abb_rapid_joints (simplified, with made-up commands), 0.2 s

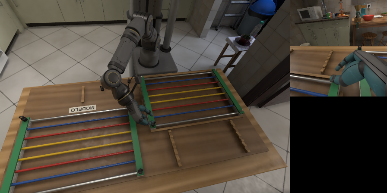R joints 33 34 2 73 56 65 -24, 584 -115 92, 3 76 -65, 98 -15 -12, 7, tips 12 26 105, 13 55 104, 5 37 60. Torso joints 357. Base. Camera 831 -222 612, -55 16 -82, 19 98 6
MoveAbsJ [32.8,34.4,2.1,72.7,56.3,64.9,-24.3], v10, fine, tool0;
g_MoveTo 7.5;
Set_thumb [12.3,25.5,104.9];
Set_index [12.9,54.6,104.2];
Set_middle [5.1,36.5,60.4];
Set_torso [357.5];
Set_base [0.0,0.0,0.0];

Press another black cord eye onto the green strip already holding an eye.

MoveAbsJ [37.6,27.1,0.0,80.3,56.9,66.4,-25.5], v300, fine, tool0;
g_MoveTo 8.0;
Set_index [12.6,54.5,104.9];
Set_middle [5.1,36.5,62.1];
Set_base [0.1,0.0,0.0];
